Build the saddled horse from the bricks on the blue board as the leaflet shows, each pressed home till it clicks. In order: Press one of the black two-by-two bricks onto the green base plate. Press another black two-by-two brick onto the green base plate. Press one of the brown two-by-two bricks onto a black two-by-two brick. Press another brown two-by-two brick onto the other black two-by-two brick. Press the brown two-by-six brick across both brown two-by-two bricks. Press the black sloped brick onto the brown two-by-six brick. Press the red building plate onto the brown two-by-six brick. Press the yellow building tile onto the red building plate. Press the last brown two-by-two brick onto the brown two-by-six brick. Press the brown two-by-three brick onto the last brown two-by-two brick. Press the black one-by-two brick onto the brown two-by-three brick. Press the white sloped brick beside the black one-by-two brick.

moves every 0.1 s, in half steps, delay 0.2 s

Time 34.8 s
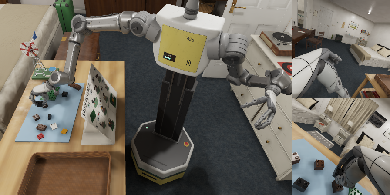C546 R353750469479598494403478486025t515529634i525570636m506571635r489545561e418654540 L633678400422559480480506598104t509510633i525388635m506387635r489387631e660704501

R502518582505514479500t502534487
R502526554503510489500t502534487
R502520525t502534487
Rt502534487
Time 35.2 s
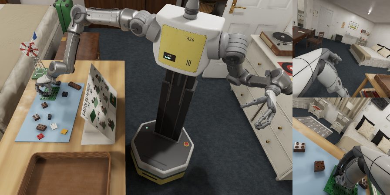C546 R354753491497600498400497497025t515529634i525570636m506571635r489547560e418643546 L633678400422559480480506598104t509510633i525388635m506387635r489387631e659704501

Rt502534487
R503496500t501534487
Rt501534487
Rt501534487
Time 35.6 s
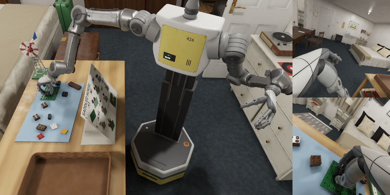C546 R354756495499600499400499500025t515529634i525570636m506571635r489547560e419644546 L633678400422559480480506598104t509510633i525388635m506387635r489387631e660704501

Rt501534487
Rt501534487
R501496499t501534487
Rt501534487
R501496499t501534487
Rt500534487
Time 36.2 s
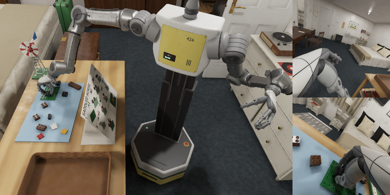C546 R354756495499600499400499500025t515529634i525570636m506571635r489547560e419644546 L633678400422559480480506598104t509510633i525388635m506387635r489387631e660704501

Rt500534487
Rt500534487
R501500499t500534487
R501504499500502500500t500534487
R501506499500504500500t500534487
R501506499t500534487
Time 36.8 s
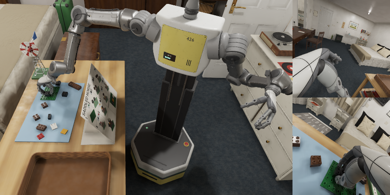C546 R354756494499600499400499500025t515529634i525570636m506571635r489547560e419644546 L633678400422559480480506598104t509510633i525388635m506387635r489387631e660704501

R501506499t500534487
R503506500t499534487
R503508500t499534487
R503510500t499534487
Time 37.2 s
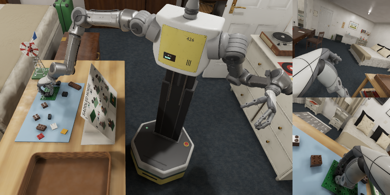C546 R354758494499600499400499501025t515529634i525570636m506571635r489547560e419647546 L633678400422559480480506598104t509510633i525388635m506387635r489387631e660704501

R503514500t499534487i498481494
R501520501t499534487
R501520501499500499500t499534487e500512494
R503518500t504535487
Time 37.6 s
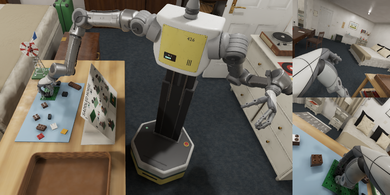C546 R354759494499600500400499501025t515529634i525570636m506570635r489547560e419648545 L634678400422559480480506598104t509510633i525388635m506387635r489387631e659704501

R503514500t504535487
R503508500t504535487
R503504500t504534487
Rt504535487
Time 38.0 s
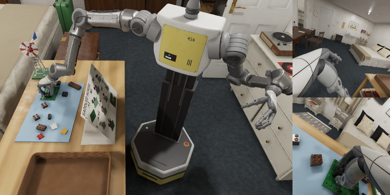C546 R354759494499600499400499501025t515528634i525569636m506570635r489547560e419648545 L634678400422559480480506598104t509510633i525388635m506387635r489387631e659704501

Rt504534487i498481493
Rt504535487
Rt504535487
Rt502518495i498491497m500492497
Rt500501500i499500500m500499500
R503502500t500499500i500501500m500501500
hold
R503500500t500500499i500501500m500501500
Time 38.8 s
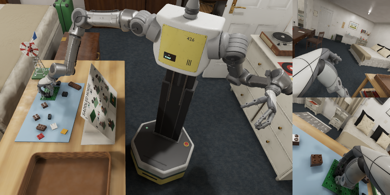C546 R354759494499600499400499502027t515527634i525570636m507571635r489547560e419648545 L634678400422559480480506598104t509510633i525388635m506387635r489387631e659704501

R503496500t500499500
R506484500500496500500t499496500i500505500m500505500
R508464500500490503500t499493500i500510500m500509500r500498505
R515456504501476504500t499493500i500510500m500510500r500497507
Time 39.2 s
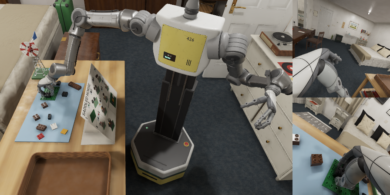C546 R354759494499600499400499501031t515526634i526572636m507573635r489547560e419647545 L633678400422559480480506598104t509510633i525388635m506387635r489387631e659704501

R528464506501456507500t499496500m500506500r500497507
R537476506501444507500m500502500r500499506
R538486508501442504500
R538490508503442503500
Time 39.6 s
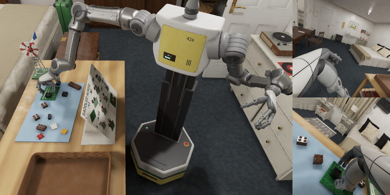C546 R356753495497600499401497487047t513519634i526582636m507582635r489544566e420639550 L633678400422559480480506598104t509510633i525388635m506387635r489387631e659704501

R537494509503442500500r500500501
R537496509503440500500
R537496512503440497500
R535496513503442494500
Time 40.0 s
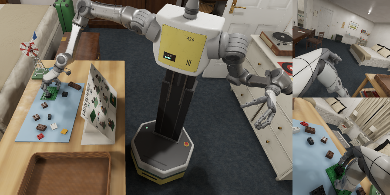C546 R364750496493600500416494446049t513518634i526583636m507583635r489544571e425639560 L633678400422559480480506598104t509510633i525388635m506387635r489387631e659704501

R534498512503442494500
R534502509502442493500
R532506508502442493500
R530512505500448494500e507540493
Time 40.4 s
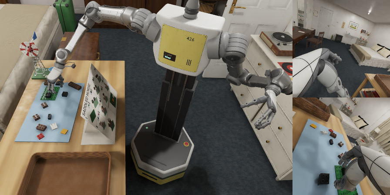C546 R373749499496600500452498412049t513518634i526583636m507583635r489543571e434649569 L634678400422559480480506598104t509510633i525388635m506387635r489387631e659704501

R523522503500460497500e506542489
R516520502500476497500
R508508500
R503502500500498500500
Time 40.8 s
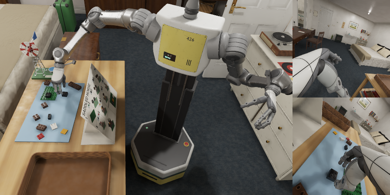C546 R379752500499600500489500401049t513518634i526583636m507583635r489543571e437657569 L633678400422559480480506598104t509510633i525388635m506387635r489387631e659704501

hold
hold
R501516499t501503500i500495499m500497500
R503534497t501505500i500494499m500495500
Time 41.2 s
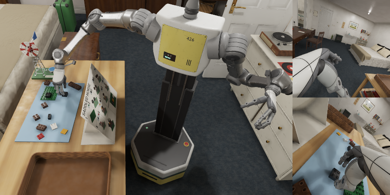C546 R380754500500600500493500400049t513518634i526583636m507583635r489543571e437659568 L634678400422559480480506598104t509510633i525388635m506387635r489387631e659704501

R503532497500502500500i500495500m500495500
R501520499t501504500i500496500m500495500
R501508499t501503500i500496500m500495500
Rt500503500i500495500m500495500
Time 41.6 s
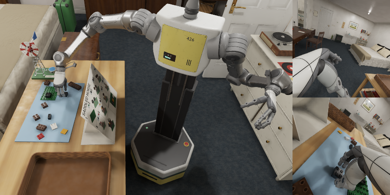C546 R380758500500600500493500400041t514521634i526578635m507579635r489543571e437664566 L633678400422559480480506598104t509510633i525388635m506387635r489387631e659704501

R503498500t501503500i500496500m500495500
Rt501503500i500496500m500495500
Rt501504500i500495500m500495500
Rt500499500i500501500m500499500
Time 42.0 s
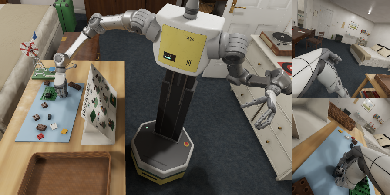C546 R380761500500600500492500400031t514525634i526572635m507572635r489543571e437665566 L634678400422559480480506598104t509510633i525388635m506387635r489387631e659704501

Rt501513497i499495498m500494497r500500499
R500494500t502526492i498489496m499488494r500500497
R499476501500506500500t504535488i498484495m499484493
R494458503500514503500t503534488r500500497
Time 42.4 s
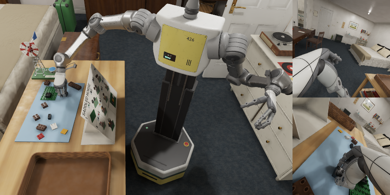C546 R380760500500600500492500400028t515526634i526571635m507570635r489543571e437665566 L633678400422559480480506598104t509510633i525388635m506387635r489387631e659704501

R484458507499532504500t503534488i498483495m499484493r500500497
R474470511499548504500t503533488m499483493r500500497
R467482512498556507500t503533487r500500497
R467490512497558508500t503534487r500501497
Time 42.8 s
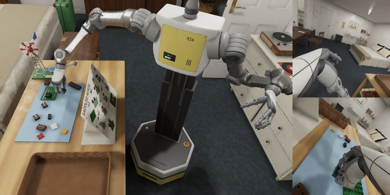C546 R377753501498600499474499403026t515528634i526570635m506570635r489544566e438658570 L634678400422559480480506598104t509510633i525388635m506387635r489387631e659704501

R467494512496558507500t503534487r500501497
R467496512496558504500t503533488r500501497
R469496511496558501500t503533488
R467496509497558500500t503533488r500501499
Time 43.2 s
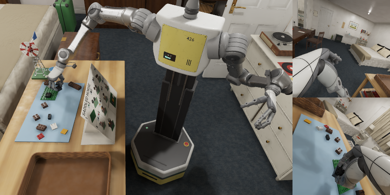C546 R369751505494600499436495424025t515528634i526570635m506570635r489545562e437650572 L633678400422559480480506598104t509510633i525388635m506387635r489387631e659704501

R466500511497558497500t503533488r499502499
R464502515499558496500t503533488
R463504516500558494500t503533488
R464506515500556494500t503533488
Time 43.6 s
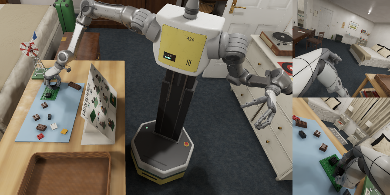C546 R362752507495600498409495459025t515528634i526570635m506570635r489546560e428640564 L634678400422559480480506598104t509510633i525388635m506387635r489387631e659704501

R473514512501546496500t503533488e477502459
R483520508501532496500t502533487
R491512503501518499500t502533487
Rt502533488
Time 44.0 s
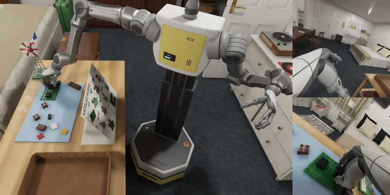C546 R355754510499600499400499495025t515528634i526570635m506570635r488547560e422637554 L633678400422559480480506598104t509510633i525388635m506387635r489387631e659704501

Rt502533488i497483494
Rt502533488
Rt502533488
R500500500t502533488m500484493
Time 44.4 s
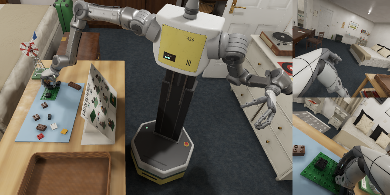C546 R354756511500600499400500500025t515528634i525570635m506570635r488547560e421639552 L633678400422559480480506598104t509510633i525388635m506387635r489387631e659704501

Rt502533488
Rt502533488
R501502499499496501500t502533488
R499506499499492501500t502533488
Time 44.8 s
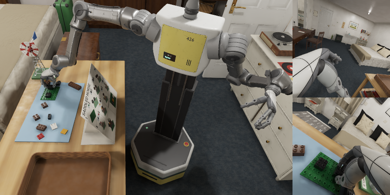C546 R354756511500600499400500500025t515528634i525570635m507570635r488547560e421639552 L633678400422559480480506598104t509510633i525388635m506387635r489387631e659704501

R500508500t501533488
R500506500500498500500t501533488
R501506499t501533488
R503506500t501533488
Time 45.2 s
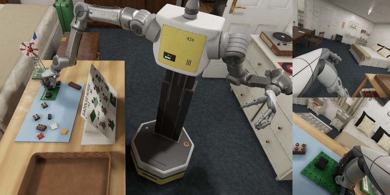C546 R354758510499600499400499497025t515528634i525570635m507570635r488547560e421641553 L633678400422559480480506598104t509510633i525388635m506387635r489387631e659704501

R503508500t501533488
R503514500t501533488
R503520500t501533488
R503524500t501533487
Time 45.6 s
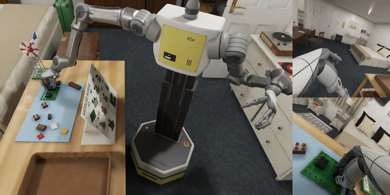C546 R354758510499600499400499496025t515528634i525570635m507570635r488547560e422643553 L634678400422559480480506598104t509510633i525388635m506387635r489387631e659704501

R503526500t503533487
Rt503534488
R504518501t504534488i498484495
R506510500t504534488
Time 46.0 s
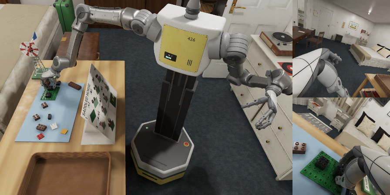C546 R353759510498600499400498496025t515528633i525569635m507569634r488547560e422644553 L634678400422559480480506598104t509510633i525388635m506387635r489387631e659704501

Rt504534488
Rt503534488
Rt504534488
Rt503534488
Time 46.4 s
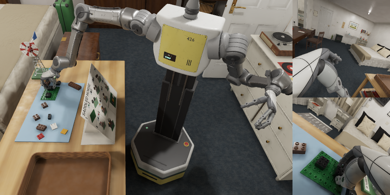C546 R353759510499600499400499496025t515528633i525570635m507569634r488547560e422643553 L634678400422559480480506598104t509510633i525388635m506387635r489387631e659704501

R503510500t503534488
R503502500t503534488
R504494499t503534488
R503490500t503533487
R503488500t503534487
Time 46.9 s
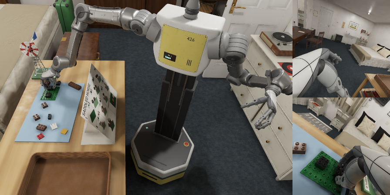C546 R354758510499600499400499496025t515528634i525570635m507570635r488547560e422643553 L634678400422559480480506598104t509510633i525388635m506387635r489387631e659704501

Rt503533488
Rt503533488m499483493
Rt503534488
Rt504534487
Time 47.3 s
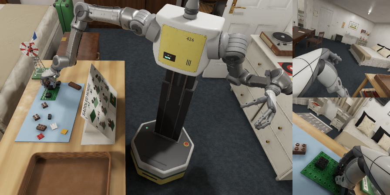C546 R354757510499600499400499496025t515528634i525570635m507570635r488547560e422641553 L633678400422559480480506598104t509510633i525388635m506387635r489387631e660704501

Rt503534487
Rt503534488
Rt503534488
R501498499501500501500t503534488
R501500499503500503500t503534488
R501504499t503534487
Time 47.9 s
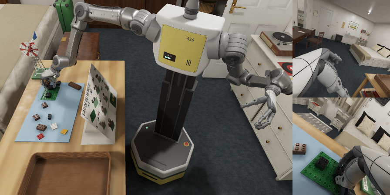C546 R354757510499600499400499496025t515528634i525570635m507570635r488547560e422641553 L633678400422559480480506598104t509510633i525388635m506387635r489387631e659704501

R501506501t503534487
R501506501t503534487
R503506500t503534487
R503508500t503534487
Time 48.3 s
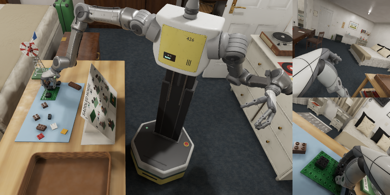C546 R354758511498600500400498496025t515528634i525570635m507570635r488547560e422642553 L633678400422559480480506598104t509510633i525388635m506387635r489387631e659704501

R503514500t503534487
R503518500t503533488
R501520499t503533488
R503518500t503534487
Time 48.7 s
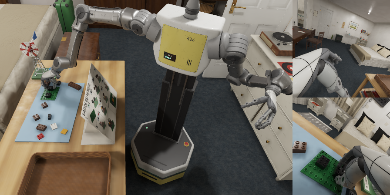C546 R354759510498600500400498496025t515528634i525570635m506570635r488547560e422644553 L634678400422559480480506598104t509510633i525388635m506387635r489387631e659704501

R503518500t504534487m499484493
R503512500t504534487
R503506500t504534487
Rt503534487
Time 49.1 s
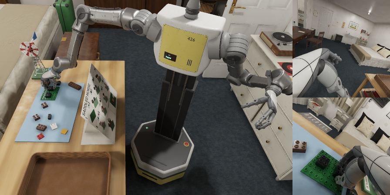C546 R354760510497600500400497496025t515528634i525570635m506570634r488547560e422645553 L634678400422559480480506598104t509510633i525388635m506387635r489387631e659704501

Rt504534487
R503506500t504534487
Rt503534487
Rt502526492i499488496m500488495
Rt501509498i500496499m500496499
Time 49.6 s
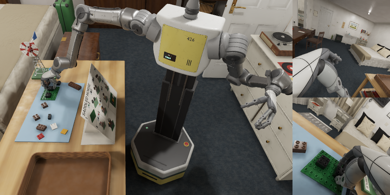C546 R354759510498600500400498496026t515528634i525570635m506570634r488547560e422645553 L634678400422559480480506598104t509510633i525388635m506387635r489387631e659704501

R503504500t500499500i500501500m500501500
hold
R503502500i500501500
R503500500t500499500m500501500
R503496500t500497500i500503500m500503500
R501480501t499494500i500507500m500507500r500499503
R497462506499504501500t499493500i500510500m500510500r501497506e492456494
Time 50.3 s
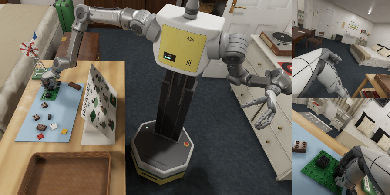C546 R354760510498600500400498496030t515526634i525572635m506572635r488547560e422644553 L633678400422559480480506598104t509510633i525388635m506387635r489387631e659704501

R483454525500510503500m501508500r501497507e493452496
R467458546501516504500r500498507
R457476559500520500500
R452492560499522496500r500500503
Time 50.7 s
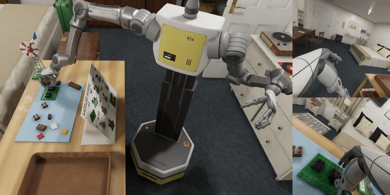C546 R352753513497600500400497500047t513519634i525582635m506582635r489544566e421637552 L633678400422559480480506598104t509510633i525388635m506387635r489387631e659704501

R465512545500516494500
R483524522501510496500
R494518508t500501500
hold
